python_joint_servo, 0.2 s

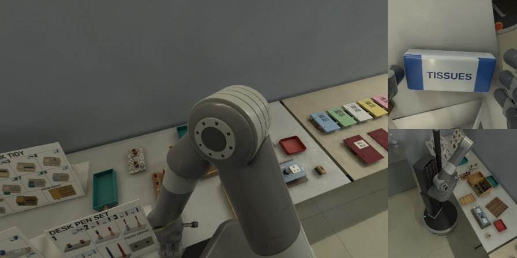R joints -65 40 33 140 -82 24 -56, 14 326 35, -1 0 -100, -80 -60 1, 126, tips 0 -76 176, 30 73 178, 0 73 178, -30 73 178. Torso joints 774. Base. Head 38 53. Camera -2 203 875, 47 37 -80, 61 -79 0
arm.servo_j([-1.135, 0.696, 0.580, 2.444, -1.434, 0.414, -0.975])
arm.gripper.move(0.126)
arm.move_thumb(0.000, -0.076, 0.176)
arm.move_index(0.030, 0.073, 0.178)
arm.move_middle(0.000, 0.073, 0.178)
arm.move_ring(-0.030, 0.073, 0.178)
torso.move(0.774)
base.move(0.000, 0.000, 0.000)
head.move(0.662, 0.926)

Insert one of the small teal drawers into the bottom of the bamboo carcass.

arm.servo_j([-1.045, 0.631, 0.683, 2.464, -1.292, 0.465, -1.125])
arm.gripper.move(0.115)
arm.move_thumb(0.000, -0.069, 0.176)
arm.move_index(0.030, 0.068, 0.178)
arm.move_middle(0.000, 0.068, 0.178)
arm.move_ring(-0.030, 0.068, 0.178)
head.move(0.664, 0.926)
